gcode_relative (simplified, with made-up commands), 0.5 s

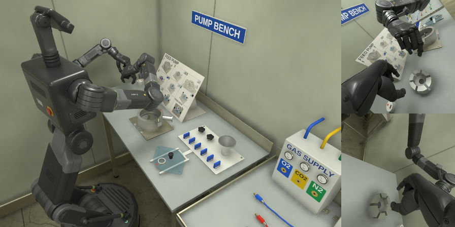R 449 113 162, 16 34 -93, -65 74 15, 23, tips 15 20 124, 15 74 125, 7 44 74, -10 40 66, -21 39 60. L 513 218 164, 4 -18 -98, -33 93 -19, 23, tips 15 -20 124, 15 -73 125, 6 -43 74, -10 -40 66, -21 -39 60. Base. Camera -375 -1004 910, 60 55 -59, 68 -74 0

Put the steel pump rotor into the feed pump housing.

T1 G91 G1 X22.9 Y-0.5 Z-20.8 A-3.7 B11.4 C-17.8 S23.4
T2 G91 G1 X-21.9 Y9.5 Z-49.6 A-2.8 B-1.6 C-12.3 S22.7
